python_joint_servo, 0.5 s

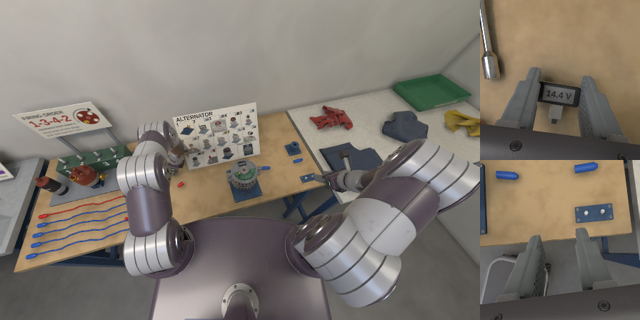R joints 49 -18 77 96 73 33 45, 341 -336 225, 52 19 -83, 35 -94 0, 33. L joints 11 62 34 63 -62 30 -46, 478 375 26, 0 45 -89, 100 -2 -1, 41. Torso joints 838. Base. Head 0 58. Camera 11 0 879, 53 0 -85, 0 -100 0
right.servo_j([0.863, -0.306, 1.345, 1.676, 1.267, 0.582, 0.779])
right.gripper.move(0.033)
left.servo_j([0.201, 1.081, 0.587, 1.103, -1.078, 0.529, -0.802])
left.gripper.move(0.041)
torso.move(0.838)
base.move(0.000, 0.000, 0.000)
head.move(-0.001, 1.011)

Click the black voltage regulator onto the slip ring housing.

left.servo_j([0.160, 0.792, 0.615, 1.335, -1.060, 0.527, -0.868])
left.gripper.move(0.031)
